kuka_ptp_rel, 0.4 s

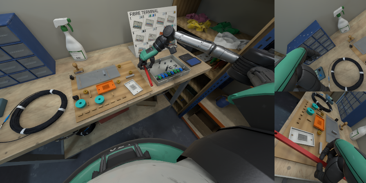R joints 70 56 -71 86 112 -69 -63, 501 -208 975, 0 4 -100, 10 99 4, 2, tips 17 34 106, 18 57 108, 7 45 63, -10 42 56, -22 42 51. L joints 94 86 -42 117 89 -105 37, 361 378 1302, 0 -1 -100, -99 -16 0, 96, tips 15 12 123, 21 -106 124, 4 -106 125, -13 -107 122, -28 -104 102. Torso joints 319. Base. Head -18 52. Camera 94 -23 1364, 54 -19 -82, -30 -95 2

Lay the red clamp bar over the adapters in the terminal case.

R: PTP_REL {A1 -2.81, A2 10.52, A3 0.91, A4 8.55, A5 -3.05, A6 9.84, A7 13.37}
R: GRIP(0.0)
L: PTP_REL {A1 0.05, A2 0.03, A3 0.05, A4 0.09, A5 0.06, A6 -0.06, A7 0.06}
SET_base({forward -0.3, left 0.0, turn_left 0.02})
